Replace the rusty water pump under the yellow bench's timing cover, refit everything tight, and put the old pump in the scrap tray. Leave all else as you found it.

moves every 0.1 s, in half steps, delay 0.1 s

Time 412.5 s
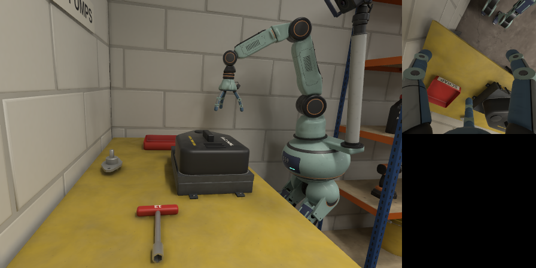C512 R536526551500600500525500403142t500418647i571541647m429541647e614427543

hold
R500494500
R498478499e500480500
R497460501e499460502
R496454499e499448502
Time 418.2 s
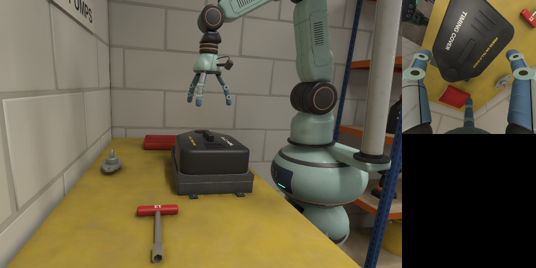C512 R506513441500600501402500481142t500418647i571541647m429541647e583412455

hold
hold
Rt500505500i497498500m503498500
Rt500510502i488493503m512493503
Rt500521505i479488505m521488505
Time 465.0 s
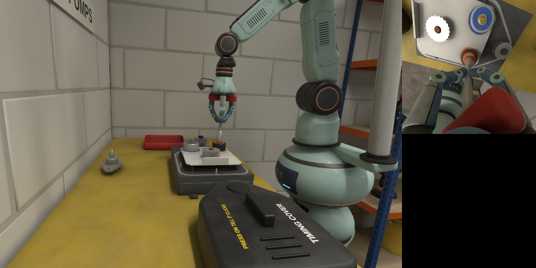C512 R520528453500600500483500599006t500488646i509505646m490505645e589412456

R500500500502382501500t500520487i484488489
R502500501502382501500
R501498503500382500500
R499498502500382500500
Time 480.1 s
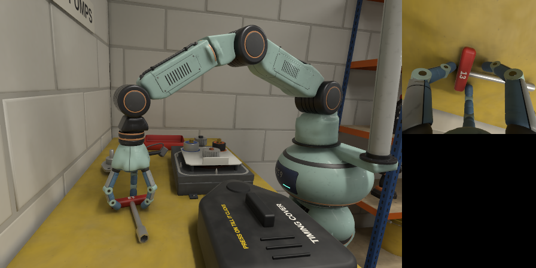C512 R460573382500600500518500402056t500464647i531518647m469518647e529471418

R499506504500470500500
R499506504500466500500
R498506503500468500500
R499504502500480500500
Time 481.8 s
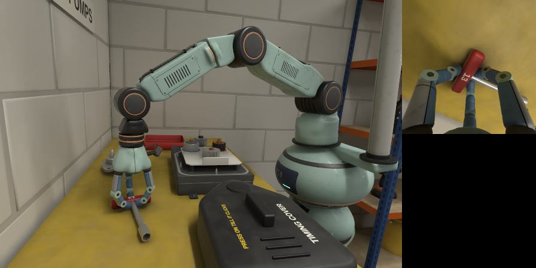C512 R460574383500600500543500410021t500477646i513510643m489511643e529472419

Rt500522490m513483490
Ri487484490
Rm513482489
hold
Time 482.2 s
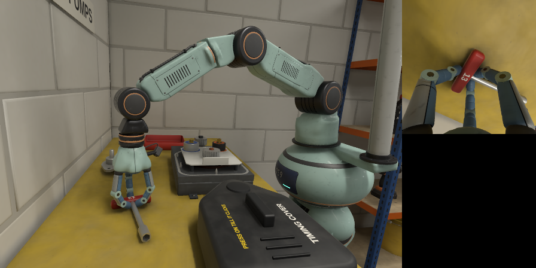C512 R460574383500600500543500410021t500476646i512510644m488510644e529472419

R500486500t500523489i488484491m512482490
R500464500
R500438500
R502418501t500524488i489484490m511482489
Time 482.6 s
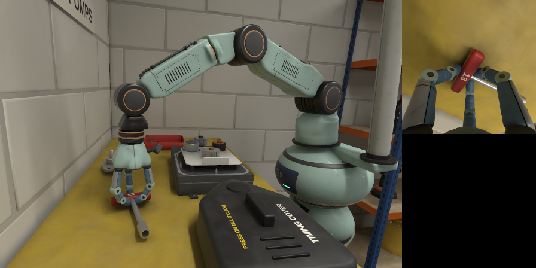C512 R460569383500600500543500410021t500476646i512509644m488510644e530467420

R501406503506500502500
R499402509518502505500i490483491m510482490
R499414516534502511500
R499438519545502516500
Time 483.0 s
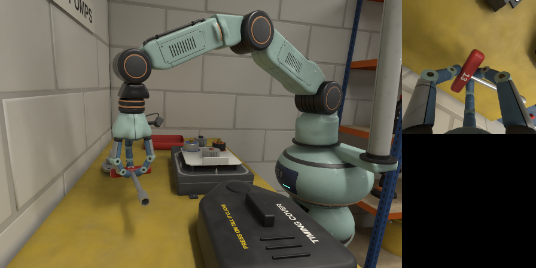C512 R460549385496599509542510410021t500475646i512509644m488509644e535460419

R497454522551504521500i492483492m509481491
R497462525556504521500
R496466527554504520500
R498472528555504523500i493483492m508481491
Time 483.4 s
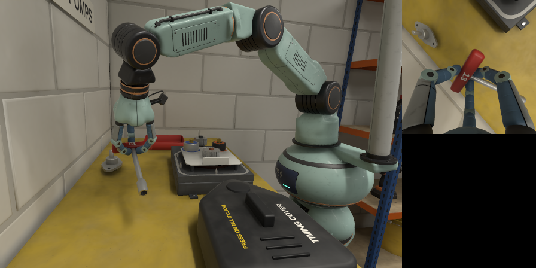C512 R459538391483587546536549420021t500475646i512509644m488509644e538463410

R497480529555502523500
R496488531555502523500
R496498534555502523500
R495506535555502523500t500525487i494482492m507481491
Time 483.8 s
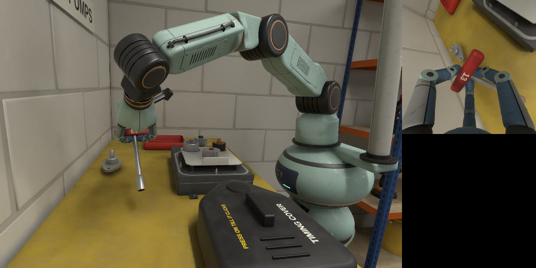C512 R458533399472559576524581446021t500475646i513509644m488509644e539471403

R496514538555502523500
R494522540555500523500
R494524540549500521500
R495524533541500518500
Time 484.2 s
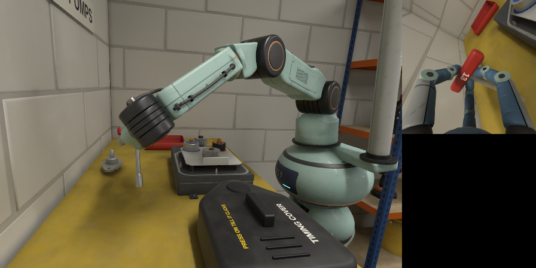C512 R456535408466519592508598483021t500475646i513509644m488509644e536486400

R497518522528500512500
R500508510513500506500
R501500503503500502500
hold
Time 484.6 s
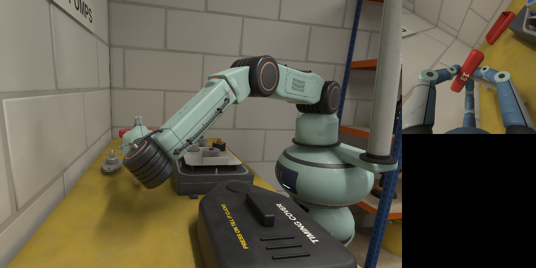C512 R456538412465500594500600500021t500475646i513509644m488509644e534492401

hold
R500506500502500501500
R500512500502500504500
R500512500
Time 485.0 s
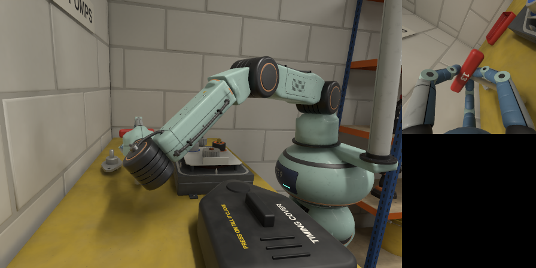C512 R456539412465499594499600501021t500475646i513509644m488509644e534494400

R500508500
R500508500
R500508500
Rt500527486i495483493m506482492
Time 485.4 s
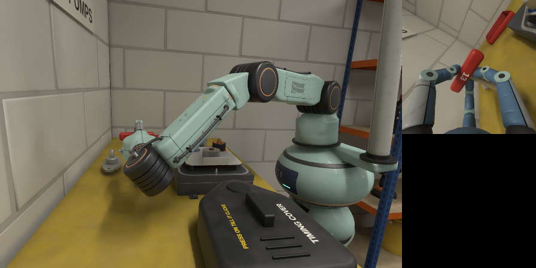C512 R455540412465498594498600501021t500474647i513508644m488508644e534496400

R500506500
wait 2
Rt500515494i496494497m504494497
Rt500501500i500501500m500501500
Rt500498500i502501500m498501500
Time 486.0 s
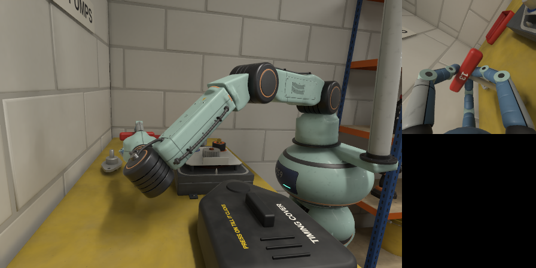C512 R456541412465498594498600501022t500472647i513507644m488507644e534496400

Rt500497500i504502500m496502500
Rt500492499i514508501m486508501
Rt500488499i516510502m483510502
Ri514509502
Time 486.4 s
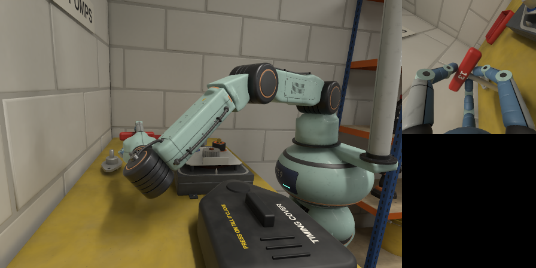C512 R456541412465498594498600501038t500465647i520511644m480511645e534496400

Rt500499500
Rt500504500i504503501m496502501
hold
hold
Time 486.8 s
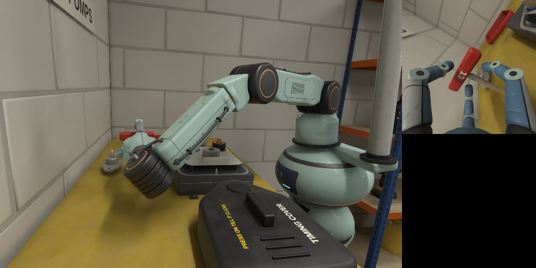C512 R456541412465498594498600501057t500461647i531518646m469518646e534496400

Rm499501500
hold
hold
R500498500
